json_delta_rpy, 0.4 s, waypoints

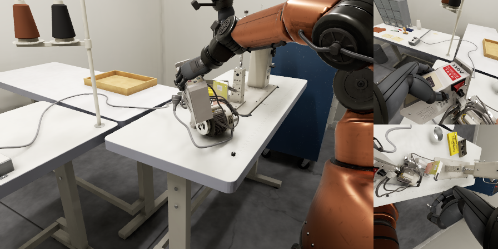R 161 -578 327, -20 61 -77, -35 -78 -52, 0, tips 15 30 90, 17 43 92, 5 38 54, -8 36 48. L 311 -528 242, -18 -72 -67, -97 2 24, 49, tips 11 -9 105, 16 -70 105, 2 -71 105, -11 -71 102. Camera 524 257 471, -23 -88 -42, -97 25 1

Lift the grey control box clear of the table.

{"right": {"position": {"x": 13.9, "y": 2.4, "z": -12.1}, "rotation": {"roll": -0.6, "pitch": 0.3, "yaw": 0.0}, "thumb": {"thumb_x": 0.0, "thumb_y": 4.4, "thumb_z": -2.1}, "index": {"index_x": 0.3, "index_y": -2.9, "index_z": -2.4}, "middle": {"middle_x": 0.0, "middle_y": 0.0, "middle_z": -0.1}, "ring": {"ring_x": 0.0, "ring_y": 0.0, "ring_z": -0.1}}, "left": {"position": {"x": -22.8, "y": 3.2, "z": 8.9}, "rotation": {"roll": -3.1, "pitch": 12.5, "yaw": 5.8}, "grip": 0.42, "thumb": {"thumb_x": 5.3, "thumb_y": -43.9, "thumb_z": -15.9}, "index": {"index_x": 0.7, "index_y": 26.8, "index_z": -5.8}, "middle": {"middle_x": 1.3, "middle_y": 16.9, "middle_z": -4.1}, "ring": {"ring_x": 0.8, "ring_y": 7.7, "ring_z": -0.6}}}
